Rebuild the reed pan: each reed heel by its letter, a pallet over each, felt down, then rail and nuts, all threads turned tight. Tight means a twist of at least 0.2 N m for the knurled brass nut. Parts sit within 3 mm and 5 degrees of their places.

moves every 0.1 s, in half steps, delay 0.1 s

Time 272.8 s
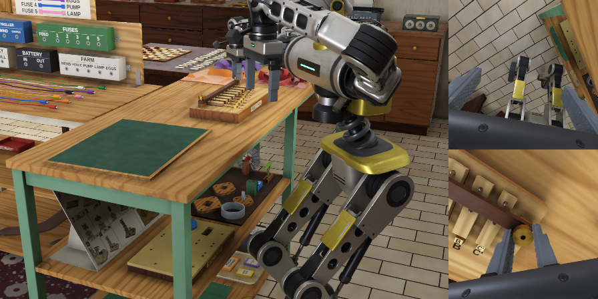C520 R516635816500600500473500596025e562579760 L523586571500600500462500593110e570550520

R498500500500610500500e496502502
R498500500500608500500
R498500502500608502500
R498500502500608502500
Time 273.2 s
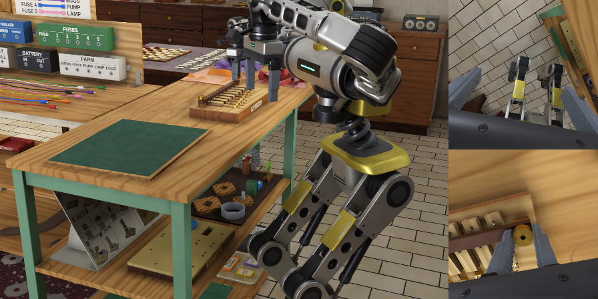C520 R516635816500600500551500586025e561578760 L523586571500600500462500593110e570551520

R498500502500610500500e498500500
R498500502500610500500
R498498502500608500500
R500498498500608500500
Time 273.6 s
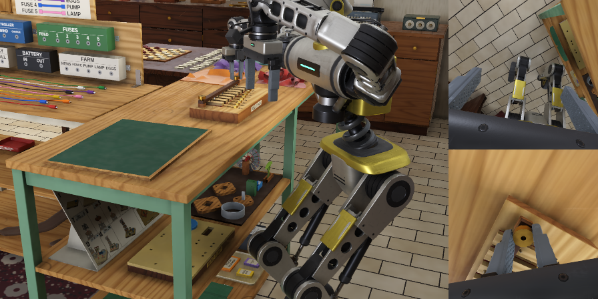C520 R516635816500600500599500513024e561577760 L523586571500600500462500593110e570550520

R500498498500608500500e502498500
R500498498500608500500
R498498500500608500500
R498498500500610500500e498500500
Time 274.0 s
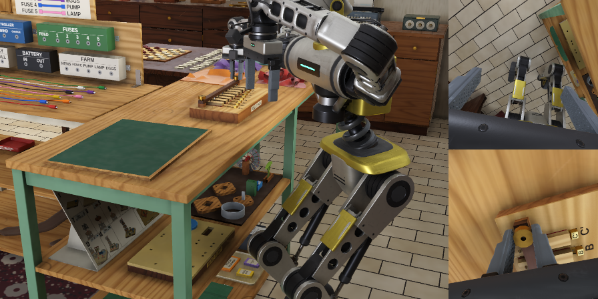C520 R516635816500600500584500446024e562577760 L523586571500600500462500593110e570550520

R498498500500610500500
R498498500500608500500
R498498500500608500500
R498498500500602500500e498498500
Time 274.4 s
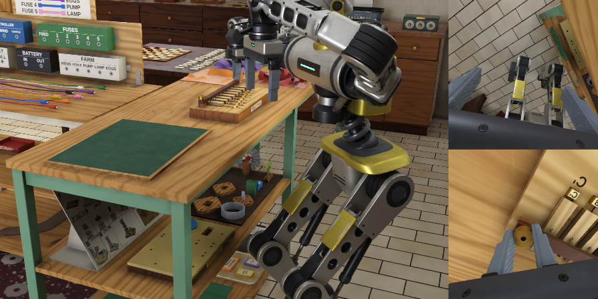C520 R516635816500600500509500400024e561575760 L523586571500600500462500593110e570550520

R498498500500564500500
R498498500500524500500
hold
hold
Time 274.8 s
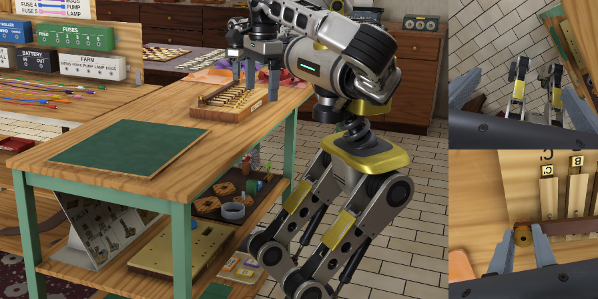C520 R516635816500600500471500404024e561575760 L523586571500600500462500593110e570550520

R498498502500498500511
hold
hold
R500500500
